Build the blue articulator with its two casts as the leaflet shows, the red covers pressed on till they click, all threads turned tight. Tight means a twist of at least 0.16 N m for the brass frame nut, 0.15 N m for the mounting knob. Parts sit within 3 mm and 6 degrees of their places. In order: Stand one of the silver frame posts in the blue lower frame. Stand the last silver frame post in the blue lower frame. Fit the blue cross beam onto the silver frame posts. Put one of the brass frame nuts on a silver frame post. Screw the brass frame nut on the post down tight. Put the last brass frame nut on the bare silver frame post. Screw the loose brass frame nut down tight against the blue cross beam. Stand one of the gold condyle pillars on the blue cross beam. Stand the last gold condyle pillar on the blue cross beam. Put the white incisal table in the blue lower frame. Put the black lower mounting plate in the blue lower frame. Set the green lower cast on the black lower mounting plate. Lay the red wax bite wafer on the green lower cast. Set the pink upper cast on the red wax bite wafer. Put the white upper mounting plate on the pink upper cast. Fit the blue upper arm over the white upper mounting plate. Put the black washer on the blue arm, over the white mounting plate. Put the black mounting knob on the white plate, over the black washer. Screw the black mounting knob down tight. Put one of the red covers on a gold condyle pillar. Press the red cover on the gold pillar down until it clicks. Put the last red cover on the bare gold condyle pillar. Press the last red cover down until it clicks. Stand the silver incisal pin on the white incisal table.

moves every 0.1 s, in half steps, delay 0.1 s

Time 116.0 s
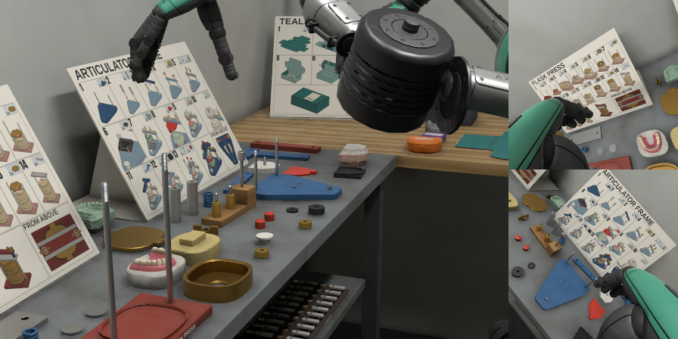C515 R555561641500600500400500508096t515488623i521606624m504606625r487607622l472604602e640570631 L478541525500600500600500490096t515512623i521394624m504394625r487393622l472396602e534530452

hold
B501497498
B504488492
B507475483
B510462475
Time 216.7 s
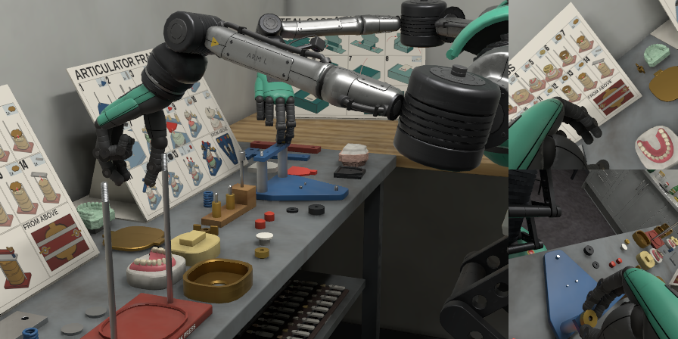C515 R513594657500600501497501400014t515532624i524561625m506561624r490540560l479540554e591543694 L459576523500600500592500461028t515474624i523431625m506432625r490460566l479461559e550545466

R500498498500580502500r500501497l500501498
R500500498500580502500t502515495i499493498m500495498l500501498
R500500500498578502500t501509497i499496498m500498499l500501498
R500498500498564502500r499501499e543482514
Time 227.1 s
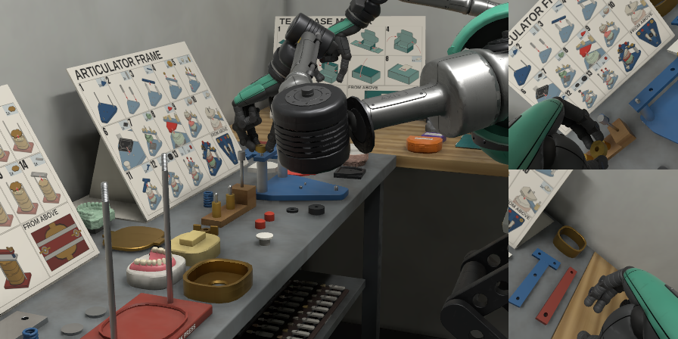C515 R542576722500600500408500539030t515524624i524569625m506570625r490540566l478539559e648542702 L503585613501600500586499449015t516469624i524438625m506440625r490457556l478458551e516557517

L504504599500480502500t501486496e493494612
L503516583500482502500t501485495i498509497m500507497e500500594
L503518562502486502500t501485496
L501512532
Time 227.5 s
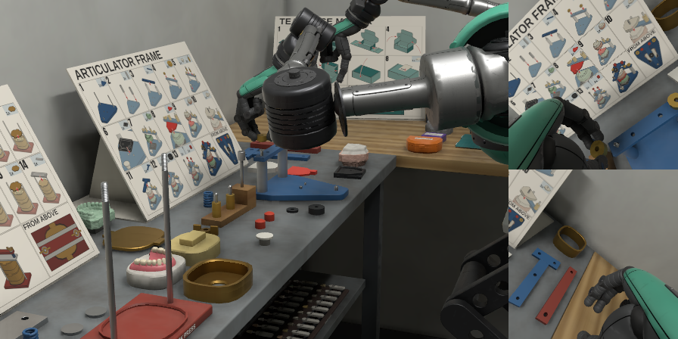C515 R542576722500600500408500539030t515524624i524569625m506570625r490540566l478539559e647542702 L503588631500600499592500461015t516469624i523438625m506440625r490457556l478458551e515556537

L501502510
L500500500500500500500t500490497i499507498m500504499
hold
Lt500491497i499506498
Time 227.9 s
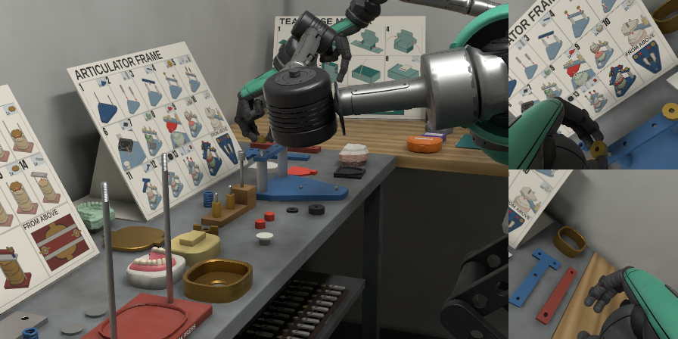C515 R542576722500600500408500539030t515524624i524569625m506570625r490540566l478539559e648542702 L503588632500600500592500462015t516469624i523438625m507439625r490457556l478458551e516556539

Lt500491498
L500498498m500504499
hold
hold
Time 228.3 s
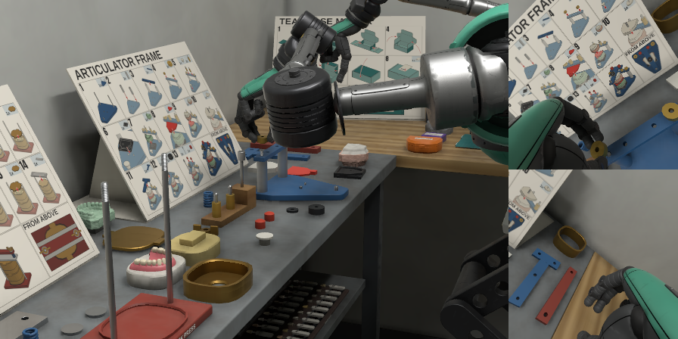C515 R542576722500600500408500539030t515524624i524569625m506570625r490540566l478539559e647542702 L503588632500600500592500462016t515470624i523439625m507440625r490457556l478458551e516556539

Li500505499
L500500500t501492498m499503499
L500504500i499504499
L498508500498500500500t501493498i499504499
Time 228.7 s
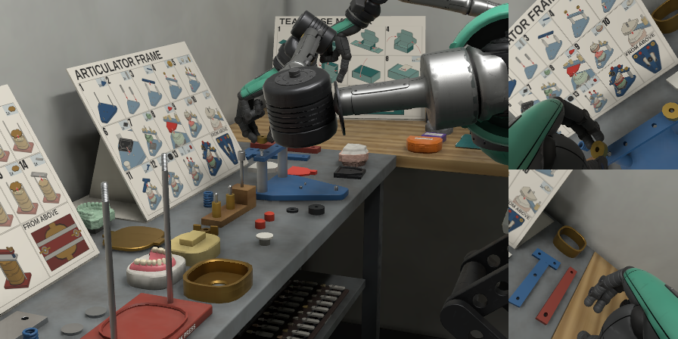C515 R542576722500600500408500539030t515524624i524569625m506570625r490540566l478539559e647542702 L503588632500600500592500462016t515470624i524439625m506439626r490457556l478458551e516556538

L498510500496500502500m500502499
L500510500t501494499l500500501
L502510500r500501501
L500510498
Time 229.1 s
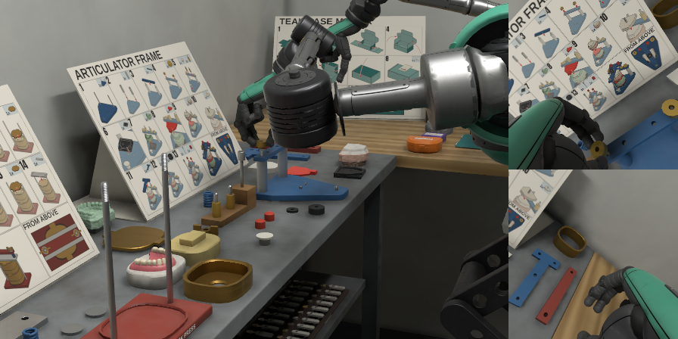C515 R542576722500600500408500539030t515524624i524569625m506570625r490540566l478539559e647542702 L503591632499600498592500462016t515470624i524438625m506439626r490457556l478458551e516557539

L500508498
L500506500t500494498i499504499l501501501
L500506500t500495498i499503499r500500501
L500506500
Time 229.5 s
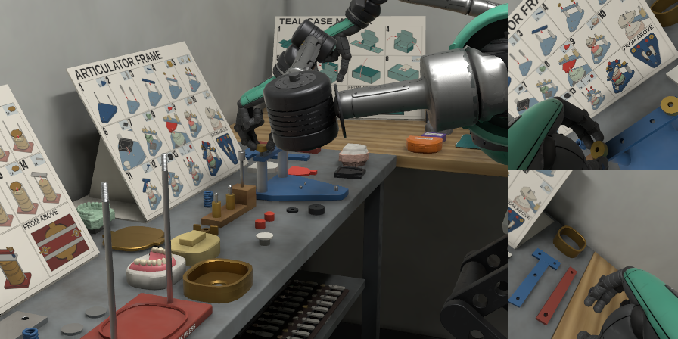C515 R542576722500600500408500539030t515524624i524569625m506570625r490540566l478539559e647542702 L503592632499600498592500462016t515470624i523438625m506439626r490458557l478459552e516558539

L500506500l500500501
L502504500t501492498i500505498
L502504500t501491498m500503498r500500499l500500499
Lt501490498l500499499
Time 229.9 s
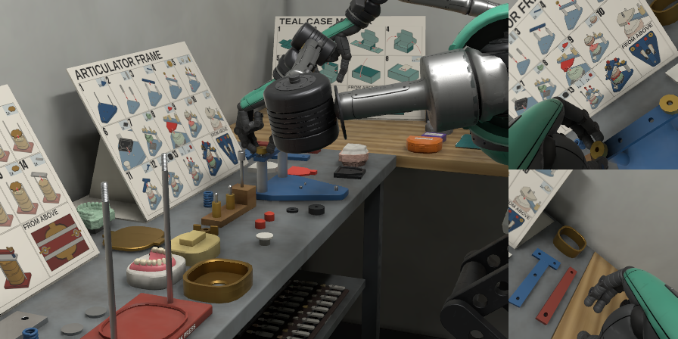C515 R542576722500600500408500539030t515524624i524569625m506570625r490540566l478539559e647542702 L503593632499600498592500462016t515470624i524439625m506439625r490458558l478459553e516558539

L500500500i499505499m500504499r499499498
Lt501489497l500499499
L500500500i499506498m500504498
Lt501490497i499506498m500504498
L500500500500502500500t501492498i499505499m500503499
L500500500502506498500
L500500498504512498500m500503499
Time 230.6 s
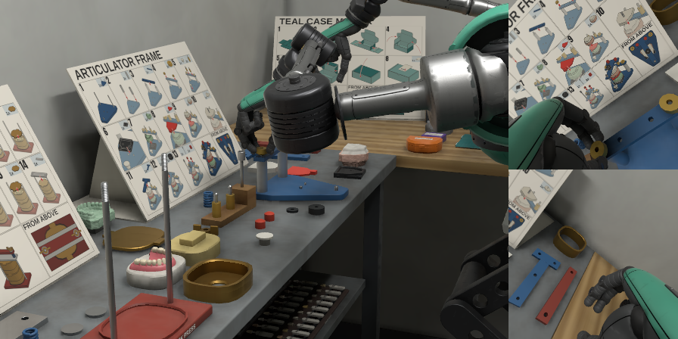C515 R542576722500600500408500539030t515524624i524569625m506570625r490540566l478539559e647542702 L503593632499600498592500461016t515470624i524439625m506440625r489457556l478458551e516559538

L500500498504520498500
L500500500502526500500t500493498
L500500500500530500500i499505498
L500500500500536500500m500502499
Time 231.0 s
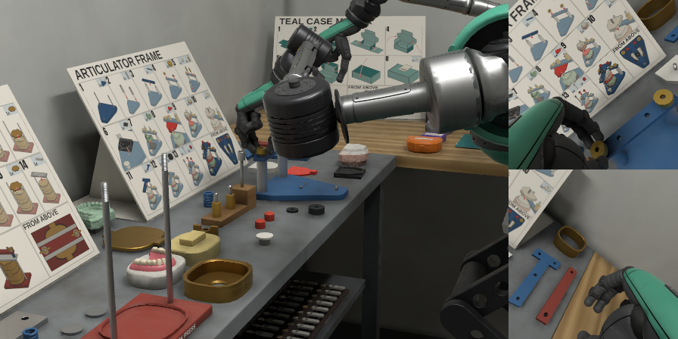C515 R542576722500600500408500539030t515524624i524569625m506570625r490540566l478539559e647542702 L503593632499600500585500447016t516470624i524439626m506440625r489457556l478458551e516559533

L500502500500558500500e499496462
L500500500500582500500t500492498
L500500500500594498500t501490498i499505499m500503499
L500502500500594498500t501487497i499507498m500504498
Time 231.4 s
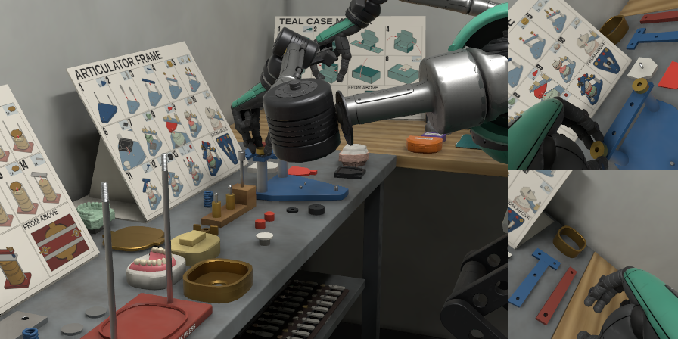C515 R542576722500600500408500539030t515524624i524569625m506570625r490540566l478539559e648542702 L503594632499600499552500415016t515470624i523439625m506440625r489457556l478458551e516559526

L500500500502594500500t501486496i499508498m500505498
L500500500502596500500
L500502502500596500500t500488496
L500502502500596500500t500490497i499507498m500504499
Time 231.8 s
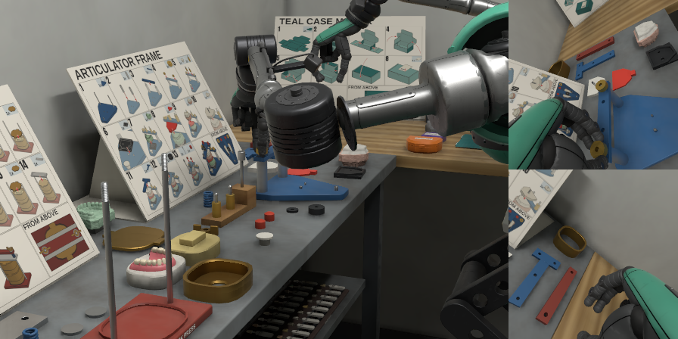C515 R542576722500600500408500539030t515524624i524569625m506570625r490540566l478539559e648542702 L503594632500600500487500401015t516469624i524438625m506440625r489457556l478458551e516561530

R500500500 L502500502500596500500m500503499
L502500500500596500500t500491498i499506498
L500500500500598500500
L502500500500594500500
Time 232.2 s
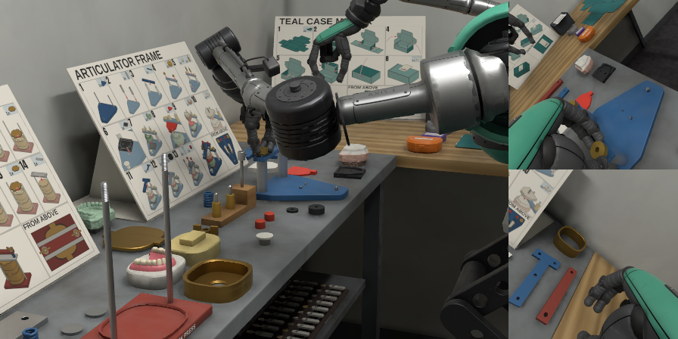C515 R542576722500600500408500539030t515524624i524569625m506570625r490540566l478539559e648542702 L503594632500600501427500431015t516470624i524439625m506440625r489457556l478458551e518559547

L502500500498576500500i499505498m500502499
L502500500498554502500t500491497
L500500500498530502500t499491498
Lt499490497
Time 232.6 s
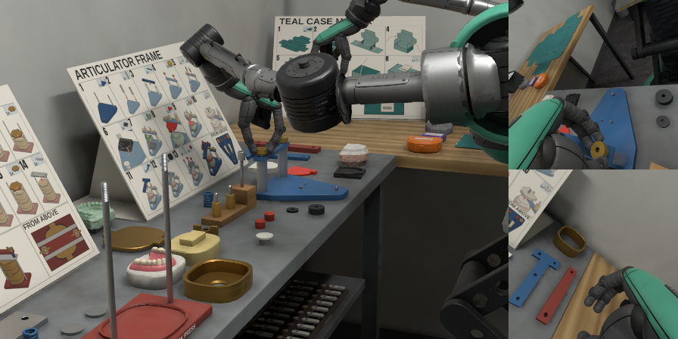C515 R542576722500600500408500539030t515524624i524569625m506570625r490540566l478539559e647542702 L503593632501600501404501474015t516470624i523439625m506440625r489457556l478458551e522553561

Lt500488497i499506498m500503499
Li499507498
L502500500t500492498i499504499m500502500
L502500500500498502500t500498500i500501500m500501500
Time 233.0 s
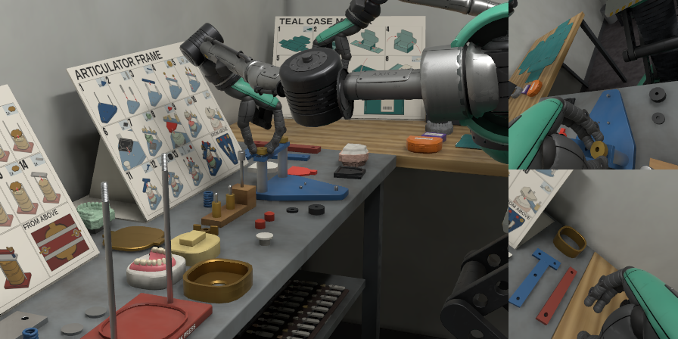C515 R542576722500600500408500539030t515524624i524569625m506570625r490540566l478539559e648542702 L503593632500600500403500476015t516469624i523439625m507440625r489457556l478458551e523553561

L500502498498498502500t500501500i500499500m500499500
L500502498498498502500t500501500i500499500m500498500
L500502500500496502500t500502500i500498500m500498500
L498500500500492500500t500502500i500497500m500497500
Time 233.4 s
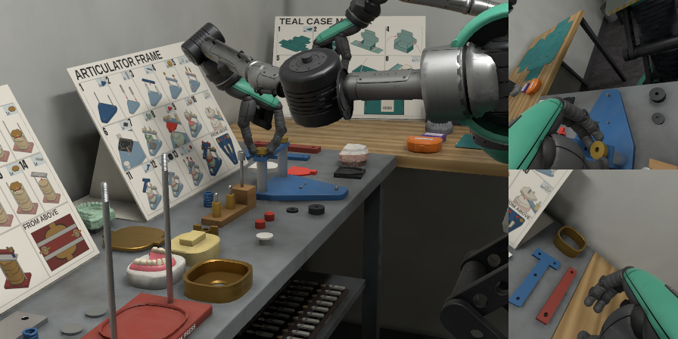C515 R542576722500600500408500539030t515524624i524569625m506570625r490540566l478539559e648542702 L503594632499600499403499474019t516472625i523438625m507439625r489457556l478458551e522554561

L498498498500482500500t500504500i500495500m500494500r500501501l500501501e488502475
L500500498500448500500t500503500m500494500r500500503l500500503
L500500498500412502500i500497500m500495500r500501505l500501504
L500500498502392500500i500498500r500501503l501502506e474534381
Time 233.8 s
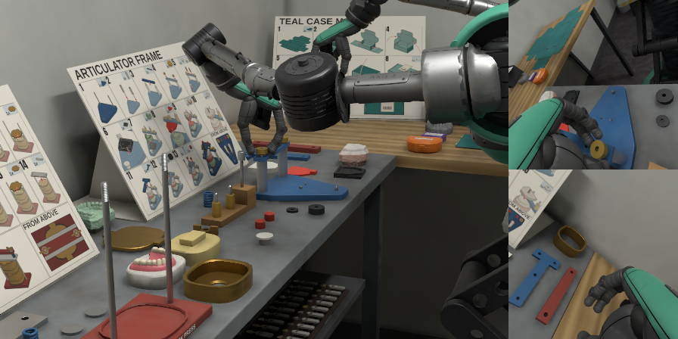C515 R542576722500600500408500539030t515524624i524569625m506570625r490540566l478539559e648542702 L503594632499600499409498458027t515475625i523433625m507434625r490458557l477458552e520555554

L500498498504388500500r501503504l501502503
L502498498504388500500r500501504l501500502
L502498500502390500500r500501505l501500502
L502500500502392500500r500500502
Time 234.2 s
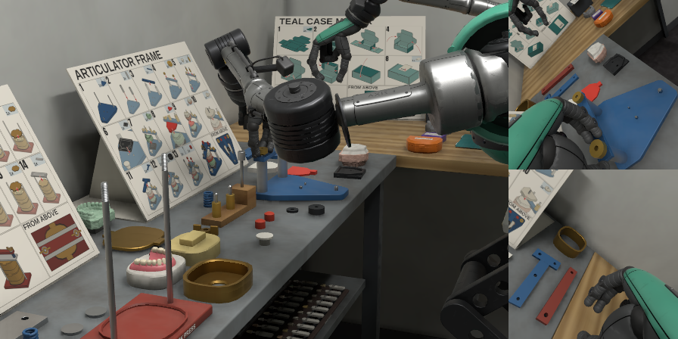C515 R542576722500600500408500539030t515524624i524569625m506570625r490540566l478539559e648542702 L503594632499600498475498403029t515475625i523431625m507431625r490460563l478460557e516560529

L502498500504394502500r500500502e497482470
L502498500504392502500l500501501
L500498502502390500500
L500500502502388500500
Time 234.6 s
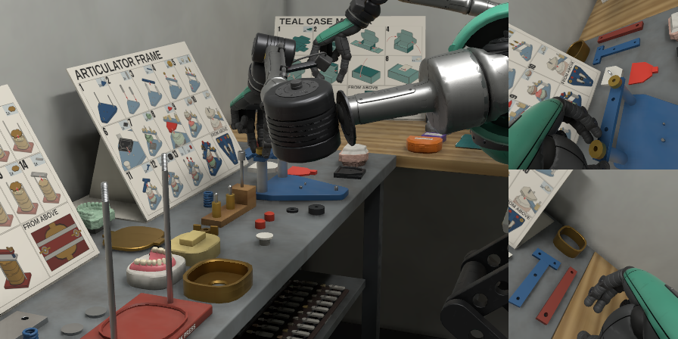C515 R542576722500600500408500539030t515524624i524569625m506570625r490540566l478539559e648542702 L503594632499600499549500413030t515476625i523431625m507431625r490460566l479461559e515558527

L500498502500388502500e502494572
L500498502500388502500
L500498502500388502500e514492598
L502500500498388500500e520470602
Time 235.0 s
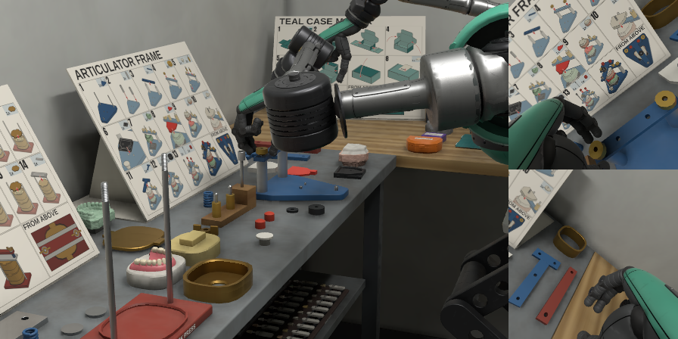C515 R542576722500600500408500539030t515524624i524569625m506570625r490540566l478539559e647542702 L503594632500600500594500465030t515476625i523431625m507431625r490460566l478461560e516557538

L502500500498388500500e524438600
L502498500498388500500e530426597
L500496500498388500500e540430594
L500496500498388500500e551434591
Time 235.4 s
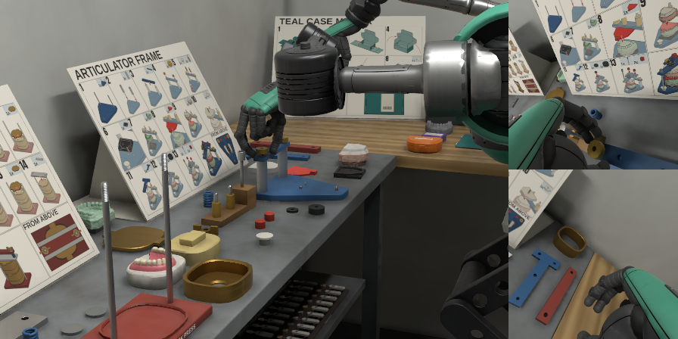C515 R542576722500600500408500539030t515524624i524569625m506570625r490540566l478539559e647542702 L503595632500600501586500552030t515476625i523431625m507431625r490460566l478461560e522544562

L500496500498392500500e559442585
L498496500500414500500e551464566
L496494502500444500500t508498500e538480545
L496496502500470500500t508499500
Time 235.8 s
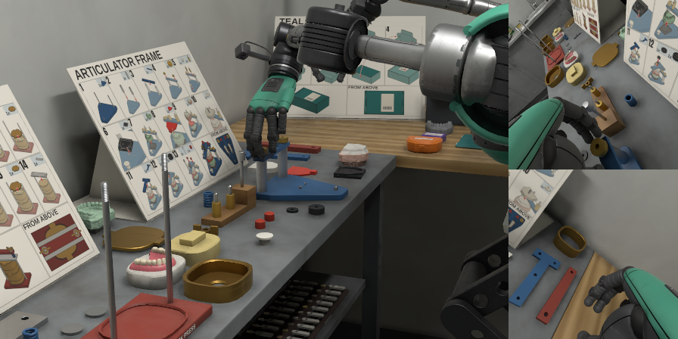C515 R543576722500600500408500539030t515524624i524569625m506570625r490540566l478539559e648542702 L503594632499600500534501594030t512476624i523431625m507431625r490460566l478461560e532536576

Lt501499500
Lt499500500
hold
hold
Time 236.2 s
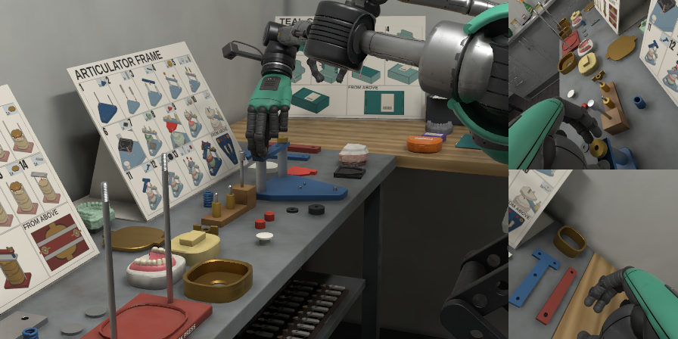C515 R542576722500600500408500539030t515524624i524569625m506570625r490540566l478539559e647542702 L503594632499600499526501596029t515475624i523431625m507431625r490460566l478461560e533536577

hold
L498500500t500495500i500504500m500505500
L496500498502502498500
Li500504500m500505500
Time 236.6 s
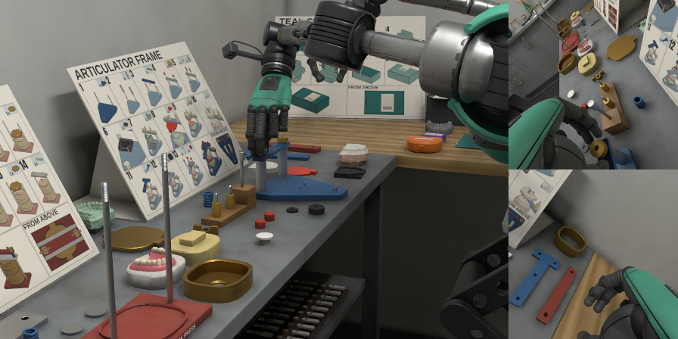C515 R542576722500600500408500539030t515524624i524569625m506570625r490540566l478539559e648542702 L502594632500600500527500596022t515472624i523434625m507435625r490460566l478461560e533536577

Lt500496500i500504500m500504500
L500500500500502500500t500499500i500499500m500501500
Lt501492498i500502499m499503499r500500499l501500499
L500500500500504500500t502484495i499506498m499506497r500500497l501500497
